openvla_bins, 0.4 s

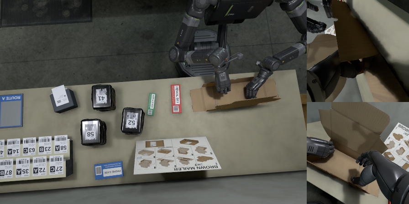R 410 -100 1240, 27 16 95, 18 96 -21, 50, tips 15 15 124, 21 79 125, 4 79 125, -13 79 121, -28 82 109. L 608 -30 1330, 26 83 49, 96 -29 0, 0, tips 16 -42 123, 22 -54 126, 6 -52 124, -12 -50 120, -27 -51 108. Base. Camera 1339, 0 -15 -99

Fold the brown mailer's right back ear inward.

71 161 116 145 182 133 132 128 128 128 128 128 128 128 128 128 128 128 128 128 128 128 128 128 128 128 128 128 0 128 128 128 128 128 128 128 128 128 128 128 128 128 128 128 128 128 128
